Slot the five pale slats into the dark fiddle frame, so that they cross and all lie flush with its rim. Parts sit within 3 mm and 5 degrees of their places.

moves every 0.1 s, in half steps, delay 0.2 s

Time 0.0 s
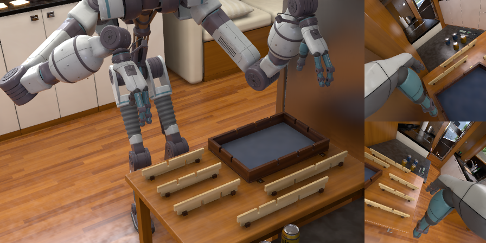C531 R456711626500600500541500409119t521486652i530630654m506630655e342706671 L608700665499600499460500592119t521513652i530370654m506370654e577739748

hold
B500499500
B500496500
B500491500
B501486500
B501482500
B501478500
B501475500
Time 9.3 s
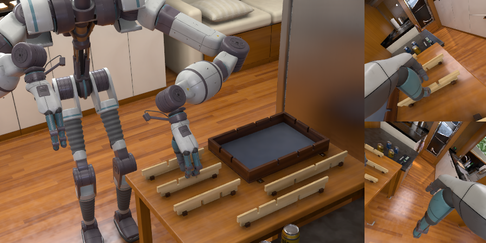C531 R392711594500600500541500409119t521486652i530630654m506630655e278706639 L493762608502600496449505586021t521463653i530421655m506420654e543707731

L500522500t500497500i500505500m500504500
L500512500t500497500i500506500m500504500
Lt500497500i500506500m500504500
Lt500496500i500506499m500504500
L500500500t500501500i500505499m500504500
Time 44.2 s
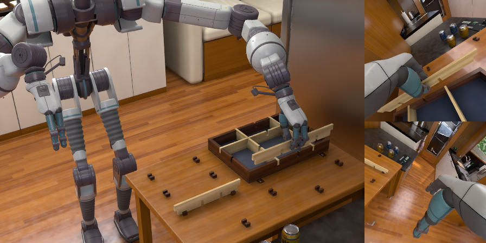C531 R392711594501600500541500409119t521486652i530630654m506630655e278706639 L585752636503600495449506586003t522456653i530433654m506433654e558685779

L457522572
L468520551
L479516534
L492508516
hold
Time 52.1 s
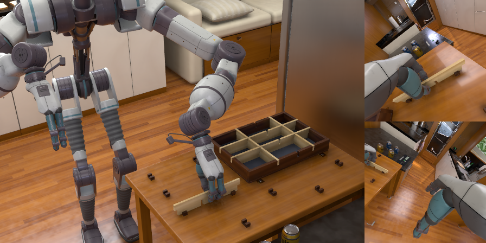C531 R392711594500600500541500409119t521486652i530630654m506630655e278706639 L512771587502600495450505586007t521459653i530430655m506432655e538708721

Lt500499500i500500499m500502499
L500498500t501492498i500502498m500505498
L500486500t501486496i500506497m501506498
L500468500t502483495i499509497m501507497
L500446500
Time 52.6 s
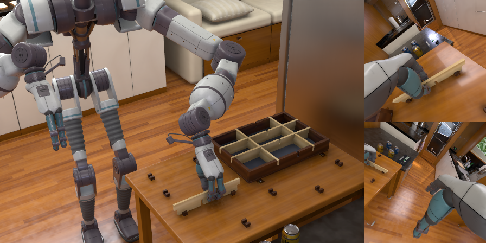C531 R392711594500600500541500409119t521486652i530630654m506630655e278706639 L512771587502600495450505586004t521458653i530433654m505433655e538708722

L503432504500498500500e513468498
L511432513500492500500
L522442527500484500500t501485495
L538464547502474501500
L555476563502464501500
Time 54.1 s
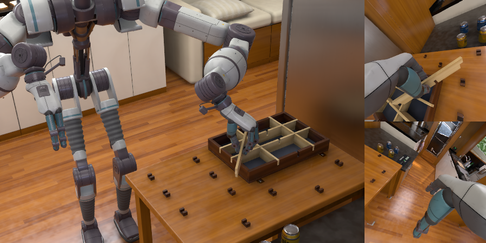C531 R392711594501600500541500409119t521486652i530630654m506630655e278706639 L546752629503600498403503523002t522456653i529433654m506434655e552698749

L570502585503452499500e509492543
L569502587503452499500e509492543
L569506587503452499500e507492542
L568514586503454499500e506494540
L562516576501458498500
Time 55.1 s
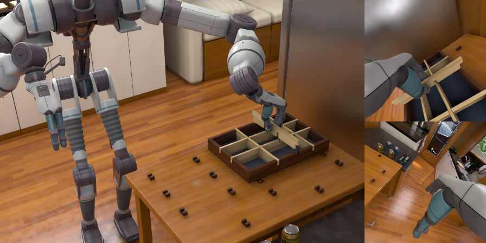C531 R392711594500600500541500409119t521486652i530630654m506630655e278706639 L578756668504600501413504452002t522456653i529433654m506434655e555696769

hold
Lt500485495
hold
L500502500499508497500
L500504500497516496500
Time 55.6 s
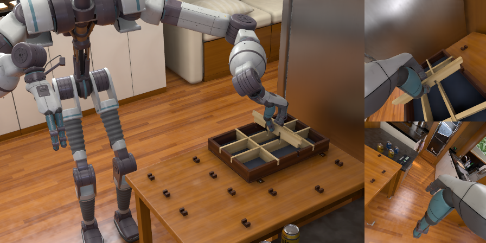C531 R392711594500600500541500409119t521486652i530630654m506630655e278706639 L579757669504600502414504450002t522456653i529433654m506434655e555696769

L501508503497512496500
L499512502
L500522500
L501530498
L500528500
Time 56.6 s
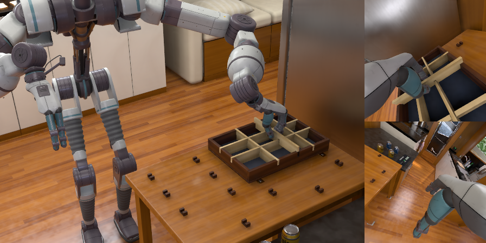C531 R392711594500600500541500409119t521486652i530630654m506630655e278706639 L579765669506600500410506456002t521456653i529433654m506434655e555698771

hold
hold
hold
L501504498504500502500
L501508498506500501500
L501512498506500501500
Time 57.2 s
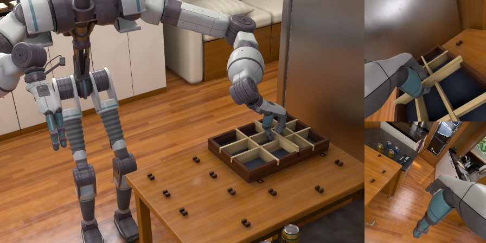C531 R392711594500600500541500409119t521486652i530630654m506630655e278706639 L579767669506600500410506456002t521456653i529433654m506434655e555698770

L499514497
L500512500502500501500
L500512500
L500510500
L500508500
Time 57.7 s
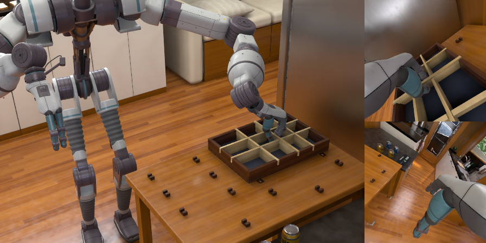C531 R392711594500600500541500409119t521486652i530630654m506630655e278706639 L579770669505600504410506456002t521456653i529433654m506434655e554700768

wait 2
L500502500t500493498i500505498m500503499
L500498500t500501500i500501500m500501500
L500496500i500499500m500499500
L500490500
L500476500t500500499i500499500m500499500
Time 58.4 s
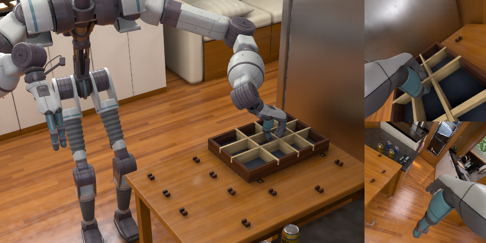C531 R392711594500600500541500409119t521486652i530630654m506630655e278706639 L579770669505600504410506456005t521458653i529432654m506433655e554700768

L500462500t500501500i500499500m500499500
L500448500t500505500i500495500m500495500
L497438501t500509500i500490499m500488499
L489422503t500511500i500487500m500486499e509468505
L483414507t500507501
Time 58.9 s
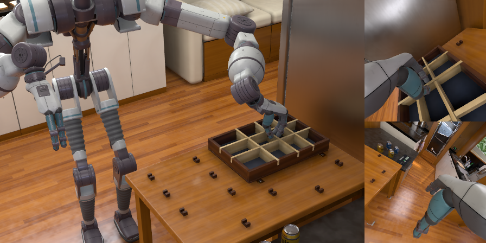C531 R392711594500600500541500409119t521486652i530630654m506630655e278706639 L579762669505600504410506456011t521461653i529428654m506430655e555697769

L476418510t500502501
L471434512i501499500e510464507
L470442514t500498500e513438505
L470446514e514426508
L470452514e511430506
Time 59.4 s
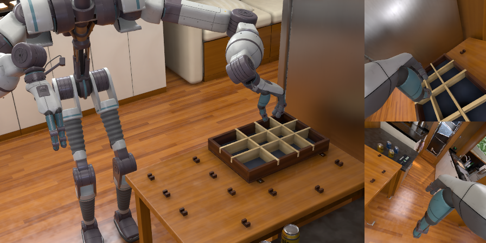C531 R392711594500600500541500409119t521486652i530630654m506630655e278706639 L573742671506600504410507456031t521468654i530417654m506417654e558686772

L476468512e507450504
L487482507e504470502
L496494503
L500498500
hold
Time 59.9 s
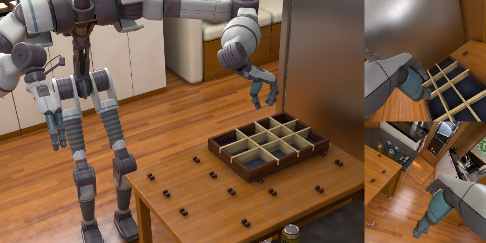C531 R391711594500600500541500409119t521486652i530630654m506630655e278706639 L568733674506600504410507456030t521468653i530417654m506417654e559675773

hold
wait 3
L501500498
hold
hold
hold
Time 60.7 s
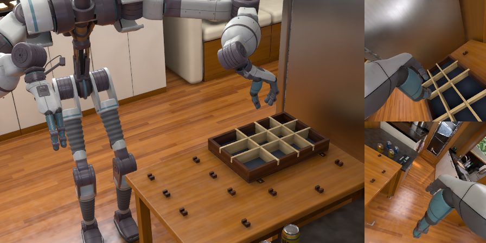C531 R392711594500600500541500409119t521486652i530630654m506630655e278706639 L568733674505600504410506456030t521468653i530417654m506417654e559675773

hold
hold
hold
hold
hold
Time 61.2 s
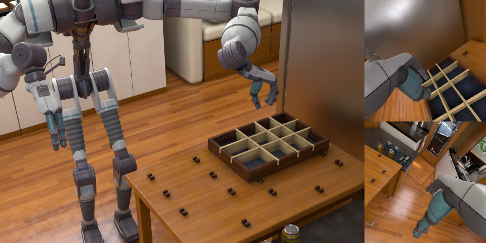C531 R392711594500600500541500409119t521486652i530630654m506630655e278706639 L568733674505600504410507456030t521468653i530417654m506417654e559675773

hold
hold
hold
hold
hold
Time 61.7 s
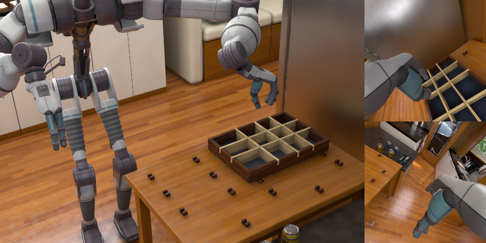C531 R392711594500600500541500409119t521486652i530630654m506630655e278706639 L568733674505600504410507456030t521468653i530417654m506417654e559675773

done
